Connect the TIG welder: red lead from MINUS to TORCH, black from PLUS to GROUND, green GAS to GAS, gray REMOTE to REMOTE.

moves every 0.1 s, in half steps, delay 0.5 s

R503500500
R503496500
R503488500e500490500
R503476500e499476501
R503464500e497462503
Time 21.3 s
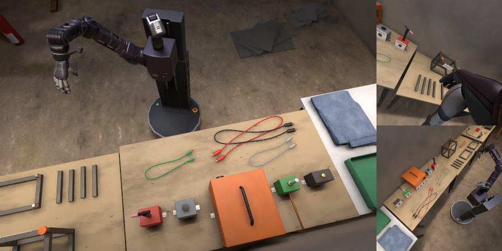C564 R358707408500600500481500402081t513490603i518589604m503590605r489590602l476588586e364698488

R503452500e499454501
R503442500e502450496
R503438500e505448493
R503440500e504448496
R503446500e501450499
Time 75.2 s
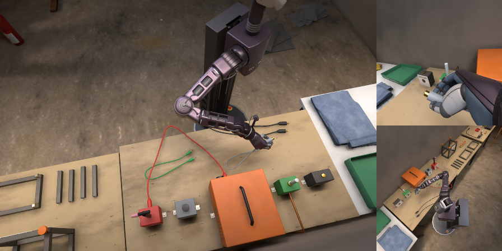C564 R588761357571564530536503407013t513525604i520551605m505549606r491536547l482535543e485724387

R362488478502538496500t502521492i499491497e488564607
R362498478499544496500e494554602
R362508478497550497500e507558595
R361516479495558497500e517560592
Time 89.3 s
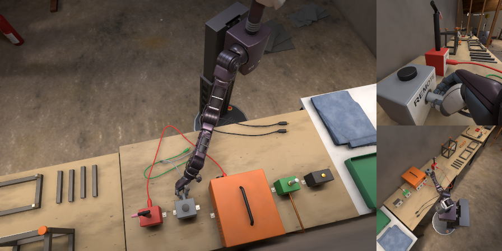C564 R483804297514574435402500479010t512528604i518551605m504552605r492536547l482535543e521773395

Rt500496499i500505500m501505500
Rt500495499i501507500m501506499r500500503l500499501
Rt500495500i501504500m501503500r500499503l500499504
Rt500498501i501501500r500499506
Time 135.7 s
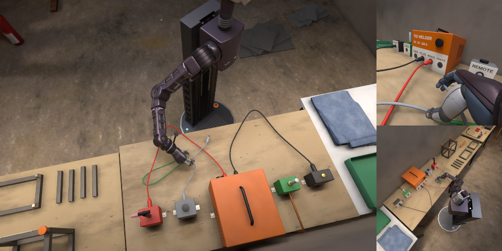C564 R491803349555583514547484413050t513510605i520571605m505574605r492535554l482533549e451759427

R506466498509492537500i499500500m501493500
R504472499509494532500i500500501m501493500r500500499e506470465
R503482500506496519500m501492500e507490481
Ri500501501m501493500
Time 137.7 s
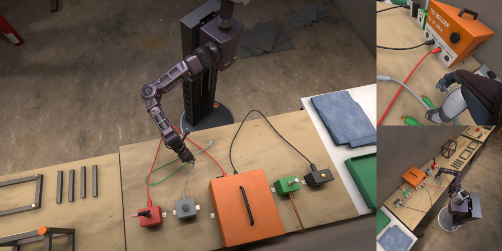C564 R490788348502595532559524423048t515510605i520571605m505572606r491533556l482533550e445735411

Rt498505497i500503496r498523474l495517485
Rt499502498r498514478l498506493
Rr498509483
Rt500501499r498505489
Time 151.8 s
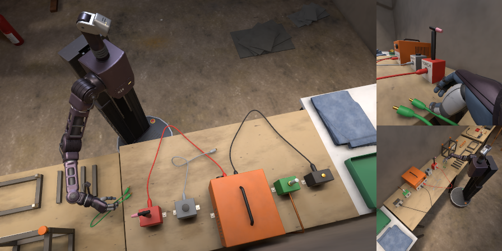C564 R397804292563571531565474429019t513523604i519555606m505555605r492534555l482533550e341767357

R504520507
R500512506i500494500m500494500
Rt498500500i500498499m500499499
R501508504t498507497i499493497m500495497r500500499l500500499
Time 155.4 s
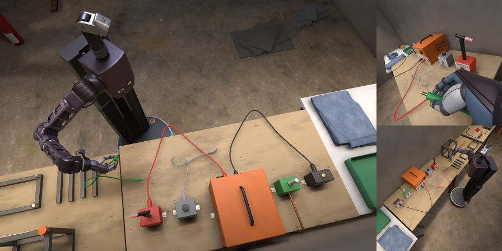C564 R402757333552553568566525430009t514528604i520550605m505550605r491536547l482535543e315747363

R528416510502500496500
R525424510
R521436508502500496500
R514460504
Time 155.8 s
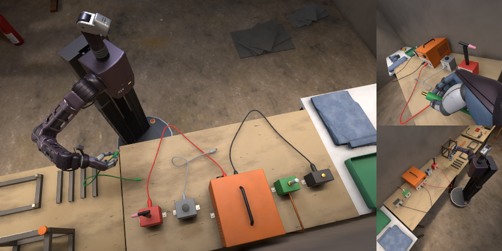C564 R405747334552551568567525430009t514528604i520550605m505550605r491536547l482535543e316744359

R507480502
R503494503
hold
hold
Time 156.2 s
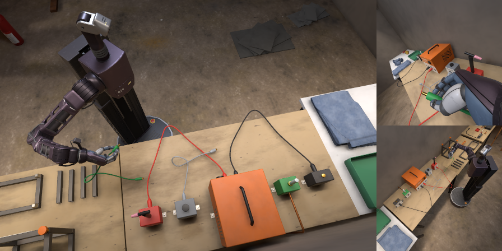C564 R409731336553550568567524430009t514528604i520550605m505550605r491536547l482535543e318737352

hold
hold
hold
Rt501519492i498489496m500488494
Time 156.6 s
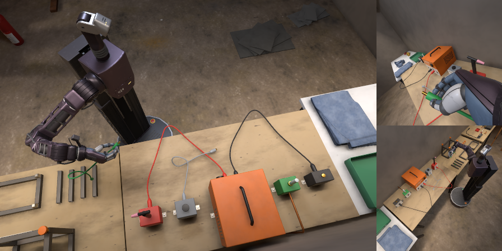C564 R411726336554549569568523430008t515529604i520549605m505550605r491536547l482535543e319734350

R503500503
hold
Rt499513495i498494498m499492497
Rt500510496i498493498m499498500
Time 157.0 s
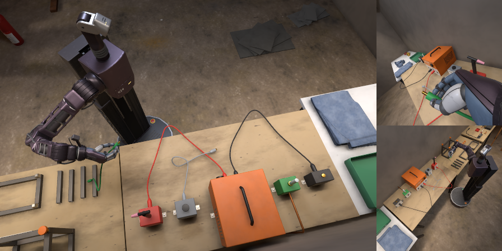C564 R411726336554548569568523430007t515530604i520549605m505550605r491536547l482535543e319734350

Rt498495504i500499502m500501504r500498508l501498507
Rt498496503
Rt499498502i500497500m500500502l500498506
Rt499501500i500496499
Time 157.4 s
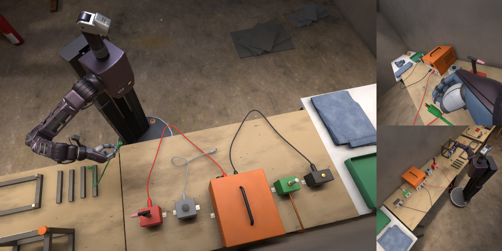C564 R411726337554549569568523430000t515539601i520545604m505541601r491536547l482535543e319734350

Rt500510496i498493497m499495497r500500499l500500499
Rr500500497l501500498
Rt500503499i499497499m500499499
Rr500500498l501500498
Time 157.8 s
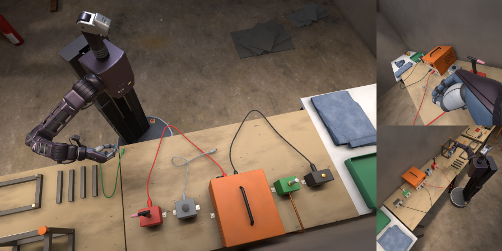C564 R411726336554549569568523430000t514535604i520545606m505542605r491534554l482533549e319734350

Rr500501498
Rm500499500l500501499
Rl500501499
hold
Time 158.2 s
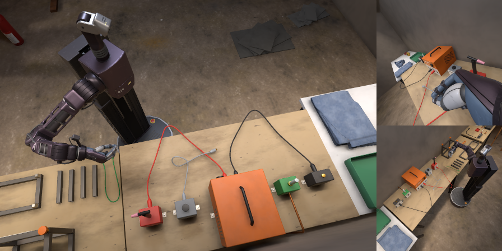C564 R411726336554549569568523430000t513537603i519542605m504541604r491534554l482533549e319734350

hold
hold
hold
B497499497
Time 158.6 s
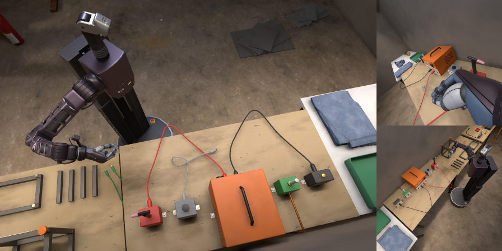C564 R411726336554549569568523430000t513536604i520543605m505542604r491534551l482533546e319734350

B500500500
hold
hold
hold
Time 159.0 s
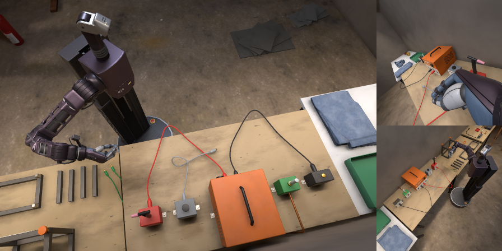C564 R411726336554549569568523430000t513536604i520543605m505541605r491535551l482534546e319734350

hold
hold
hold
hold
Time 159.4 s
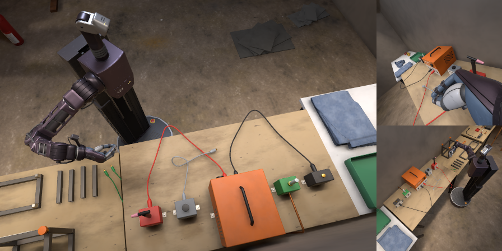C564 R411726337554549569568523430000t513536604i520543605m505541605r491535551l482534546e319734350

hold
hold
hold
hold
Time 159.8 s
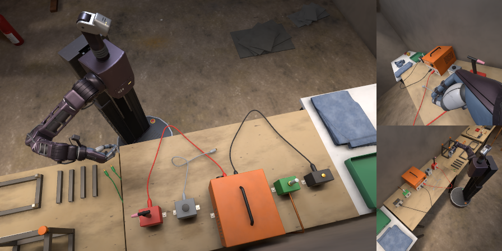C564 R411726337554549569568523430000t513536604i520543605m505541605r491535551l482534546e320734350

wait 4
B495498496
B484493487
B468487474
B456482464
B450480460
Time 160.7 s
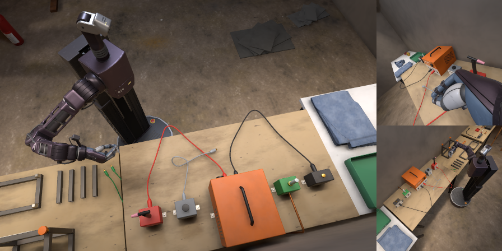C564 R411726336554549569568523430000t513536604i520543605m505541605r491535551l482534546e319734350

B452481461
B461485468
B475491480
hold
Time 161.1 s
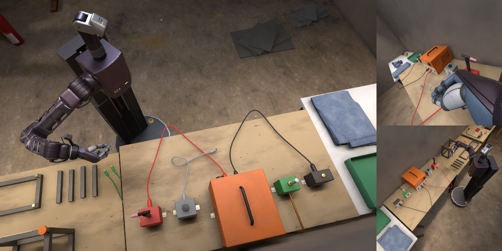C564 R394726338558549565563524426000t513536604i520543605m505541605r491535551l482534546e303735358

hold
hold
hold
hold
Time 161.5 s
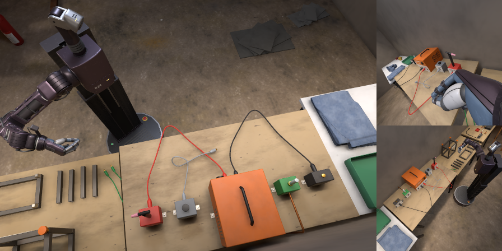C564 R365726345564548559556523421000t513536604i520543605m505541605r491535551l482534546e278734371

hold
hold
hold
R503518495494490505500
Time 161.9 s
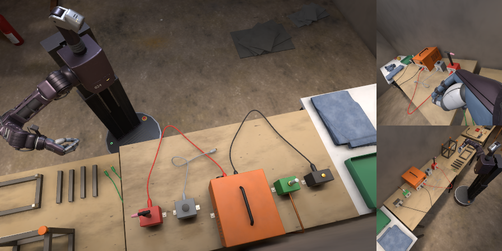C564 R368726343564549560556524421000t513536604i520543605m505541605r491535551l482534546e278734371

R500540492488480511500t500499500i500501500m500502500r500500501l500500501
R499566484479466516500t500492501i501509501m501510501r500500502
R500582482472458517500t499486501i501515501m501515501r500501503
R500592479464452513500t499487500i500514500m500514500r500500503l500500501
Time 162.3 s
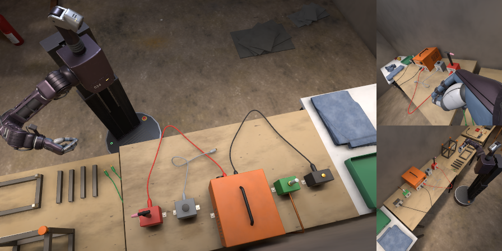C564 R367726344564549560556523421000t513536604i520543605m505541605r491535551l482534546e278734371

R498596480458448510500t500491500l500500501
R497596481456448505500i499503499l500500501e511478479
R497594481457448500500r500499501l500500501
R495592483459448493500l500500501
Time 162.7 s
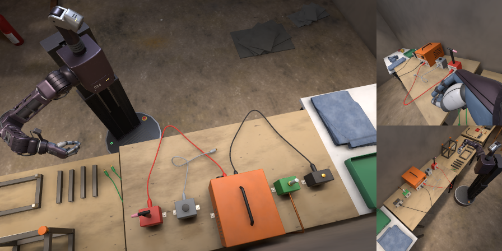C564 R366735342551558563566521428002t513532604i520547606m505547605r491535552l482534547e279733369

R497590484460446488500l500500501
R494590487458446483500
R492592491457450482500
R490594501453454483500e507546507
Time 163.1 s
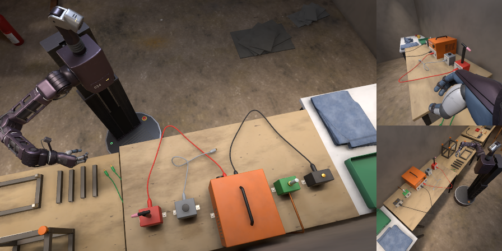C564 R364753338527576559586509449024t513521604i520558605m505558605r492534555l482534548e281729365

R490596509450458483500e500558521
R485598516446462484500
R482598519444466483500
R480598520443466481500
